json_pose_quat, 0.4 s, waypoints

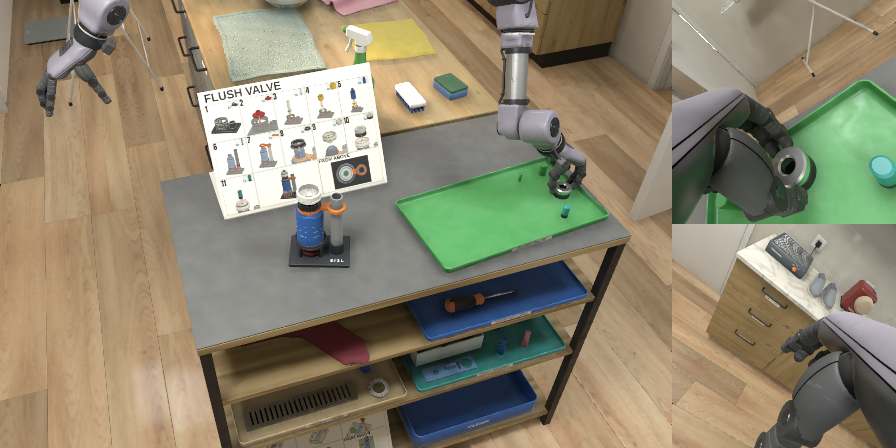R 704 -141 1159, 0 0 -100, 87 -50 0, 96, tips 15 -12 123, 26 105 124, 5 106 125, -16 106 122, -40 102 103. L -71 644 880, 0 1 -100, 91 -41 0, 40, tips 15 -20 124, 23 -75 125, 5 -74 125, -11 -40 66, -27 -38 60. Base. Camera 1226 1050 1916, -55 -48 -68, -66 75 0
{"right": {"position": [0.704, -0.141, 1.159], "rotation": [0.000, -0.866, -0.501, 0.001], "gripper": 0.096, "thumb": [0.015, -0.012, 0.123], "index": [0.026, 0.105, 0.124], "middle": [0.005, 0.106, 0.125], "ring": [-0.016, 0.106, 0.122], "little": [-0.040, 0.102, 0.103]}, "left": {"position": [-0.071, 0.644, 0.880], "rotation": [0.002, -0.839, -0.543, -0.003], "gripper": 0.040, "thumb": [0.015, -0.020, 0.124], "index": [0.023, -0.075, 0.125], "middle": [0.005, -0.074, 0.125], "ring": [-0.011, -0.040, 0.066], "little": [-0.027, -0.038, 0.060]}, "base": [0.000, 0.000, 0.000]}

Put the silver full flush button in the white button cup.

{"right": {"position": [0.704, -0.141, 1.158], "rotation": [0.000, -0.866, -0.500, 0.002]}, "left": {"position": [-0.072, 0.644, 0.880], "rotation": [0.003, -0.839, -0.543, -0.004], "gripper": 0.020, "thumb": [0.017, -0.040, 0.120], "index": [0.022, -0.064, 0.124], "middle": [0.005, -0.065, 0.123], "ring": [-0.011, -0.040, 0.064], "little": [-0.027, -0.038, 0.058]}}
